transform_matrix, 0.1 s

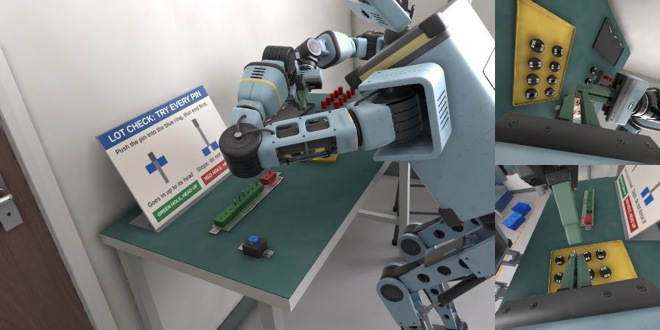R 445 -5 145, -20 74 -64, 96 26 1, 3. L 441 34 176, 17 -61 -77, 20 -74 64, 12. Base. Camera -161 1093 575, 56 -71 -44, -82 -55 -16
right matrix: -0.175 0.965 -0.196 0.445 0.620 0.263 0.740 -0.005 0.765 0.008 -0.644 0.145; gripper: 0.003
left matrix: 0.965 0.203 0.166 0.441 0.262 -0.744 -0.615 0.034 -0.001 0.637 -0.771 0.176; gripper: 0.012
base: 0.000 0.000 0.000

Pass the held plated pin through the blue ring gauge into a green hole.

right matrix: -0.175 0.965 -0.196 0.446 0.620 0.262 0.740 -0.005 0.765 0.008 -0.644 0.145; gripper: 0.000
left matrix: 0.965 0.203 0.165 0.442 0.262 -0.747 -0.611 0.031 -0.001 0.633 -0.774 0.173
